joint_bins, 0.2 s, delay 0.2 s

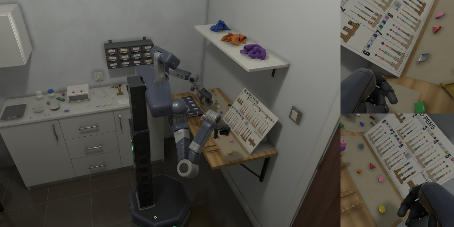R joints 92 63 -49 129 93 -101 -1, 320 -291 1067, 0 0 -100, 87 49 0, 13, tips 17 27 106, 18 66 108, 6 43 74, -10 40 66, -21 39 59. L joints 71 91 -97 113 86 -46 4, 446 201 965, 0 -1 -100, -78 63 0, 11, tips 18 -29 106, 18 -65 108, 6 -43 74, -10 -40 66, -21 -39 59. Torso joints 579. Base. Camera -297 -1358 2062, 23 79 -57, 96 -28 0

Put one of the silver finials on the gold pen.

128 128 128 128 128 128 128 35 128 128 128 128 128 128 128 128 128 128 128 128 128 128 128 128 111 136 90 152 103 58 28 128 128 128 128 128 128 128 128 128 128 128 128 128 128 128 128 128 128 128
